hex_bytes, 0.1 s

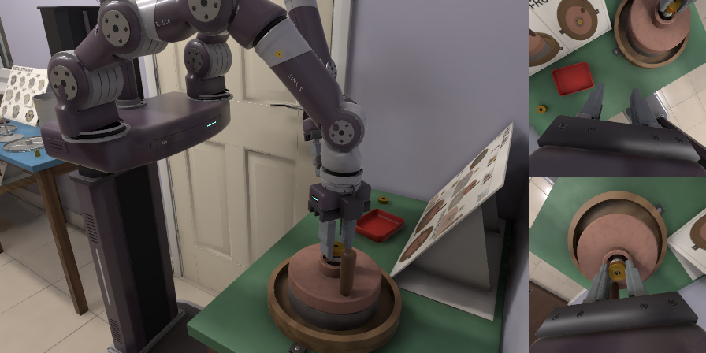R 123 385 553, 0 100 0, 92 0 39, 29. L 149 332 779, 12 92 -36, -96 1 -28, 46. Base. Camera 515, -1 41 91, 100 1 0

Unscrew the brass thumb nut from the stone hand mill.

7FF7F97FE80C7FD54DFFF800800800800800800826800800800
